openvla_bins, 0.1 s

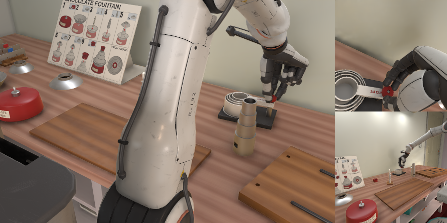R 322 -54 1007, 0 86 50, 72 -35 60, 18, tips 17 46 176, 34 85 177, 9 87 178, -14 60 80, -31 60 72. Base. Camera 553, 0 -87 -50

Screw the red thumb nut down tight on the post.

128 128 128 128 147 138 6 128 128 128 128 128 128 128 128 128 128 128 128 128 128 128 128 128 128
